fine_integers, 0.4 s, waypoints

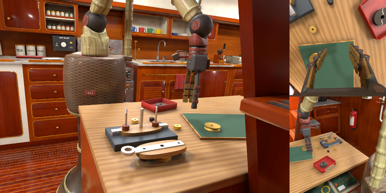R 517 449 84, -1 -1 -100, -100 4 0, 70. Base. Camera 1246 190 285, -96 10 -25, 9 99 6
51712,44895,8424,21702,-22595,28,6982,0,0,0

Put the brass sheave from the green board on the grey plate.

61632,50478,6143,25416,-18405,96,6983,9,-5,1
